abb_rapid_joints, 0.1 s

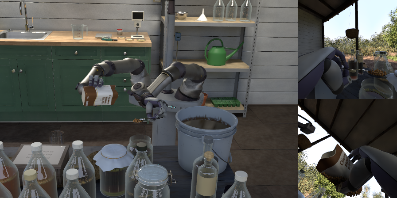R joints 3 71 34 131 52 -158, 852 -83 318, 92 38 -11, 4 17 98, 78, tips 18 1 137, 27 97 139, 5 93 138, -16 96 134. L joints -14 71 55 -113 70 154, 832 196 222, 75 28 -61, -14 -83 -55, 0, tips 18 -41 112, 24 -58 113, 5 -37 100, -11 -28 77. Camera 2185 616 856, -89 -30 -35, -33 94 3
T_ROB_R: MoveAbsJ [2.6,71.1,34.2,131.3,51.8,-157.8], vmax, fine, tool0;
T_ROB_R: g_MoveTo 77.8;
T_ROB_R: Set_thumb [18.5,0.9,136.8];
T_ROB_R: Set_index [26.7,97.3,138.9];
T_ROB_R: Set_middle [5.5,93.1,138.0];
T_ROB_R: Set_ring [-15.8,96.0,134.1];
T_ROB_L: MoveAbsJ [-13.7,71.0,54.9,-112.9,70.4,153.5], vmax, fine, tool0;
T_ROB_L: g_MoveTo 0.0;
T_ROB_L: Set_thumb [17.5,-41.4,111.9];
T_ROB_L: Set_index [23.7,-58.0,113.2];
T_ROB_L: Set_middle [5.5,-36.8,99.8];
T_ROB_L: Set_ring [-10.8,-27.6,77.4];

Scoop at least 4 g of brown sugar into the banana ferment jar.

T_ROB_R: MoveAbsJ [2.6,71.0,34.2,131.2,51.9,-157.8], vmax, fine, tool0;
T_ROB_R: g_MoveTo 62.3;
T_ROB_R: Set_thumb [17.9,18.1,137.0];
T_ROB_R: Set_index [26.6,93.7,139.2];
T_ROB_R: Set_middle [5.5,84.7,136.9];
T_ROB_R: Set_ring [-15.8,94.7,134.1];
T_ROB_L: MoveAbsJ [-12.0,75.6,44.9,-112.1,67.2,148.0], vmax, fine, tool0;
T_ROB_L: Set_thumb [18.1,-41.5,111.4];
T_ROB_L: Set_index [23.8,-57.2,112.6];
T_ROB_L: Set_middle [5.5,-37.1,100.8];
T_ROB_L: Set_ring [-10.8,-27.8,78.1];
